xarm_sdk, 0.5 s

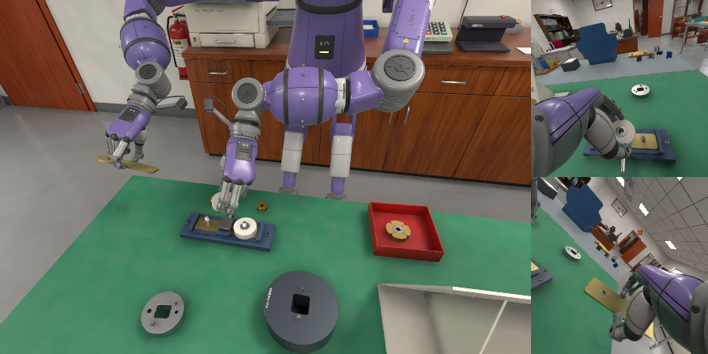R 477 -413 133, 38 -20 -91, 93 5 37, 17, tips 17 24 107, 18 67 108, 6 45 63, -10 43 56. L 506 -169 101, 16 -34 -93, -92 -39 -1, 45, tips 14 -15 124, 24 -75 125, 6 -76 125, -10 -43 56. Base. Camera 912 40 534, -74 -20 -65, -22 97 -5
right.set_servo_cartesian([476.8, -413.3, 132.9, 157.6, 11.5, 88.1])
right.set_gripper_position(152)
right.move_thumb(16.6, 24.0, 107.2)
right.move_index(17.6, 67.1, 108.3)
right.move_middle(6.1, 45.3, 62.5)
right.move_ring(-9.9, 43.0, 55.6)
left.set_servo_cartesian([506.1, -168.7, 100.7, -179.1, -22.2, -67.6])
left.set_gripper_position(398)
left.move_thumb(14.4, -15.2, 124.2)
left.move_index(23.8, -74.5, 125.5)
left.move_middle(5.9, -75.7, 124.8)
left.move_ring(-10.0, -43.1, 56.1)
base.move(0.0, 0.0, 0.0)

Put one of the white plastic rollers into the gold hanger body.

right.set_servo_cartesian([476.7, -413.8, 133.2, 157.6, 11.4, 88.1])
right.set_gripper_position(15)
right.move_thumb(16.4, 30.0, 104.5)
right.move_index(19.0, 58.0, 103.9)
right.move_middle(6.1, 44.9, 62.9)
right.move_ring(-9.9, 42.6, 55.9)
left.set_servo_cartesian([523.1, -209.1, 70.8, -176.4, -22.4, -68.6])
left.set_gripper_position(266)
left.move_thumb(15.2, -32.4, 121.2)
left.move_index(22.7, -65.1, 123.3)
left.move_middle(5.7, -66.5, 122.6)
left.move_ring(-10.0, -42.3, 56.6)
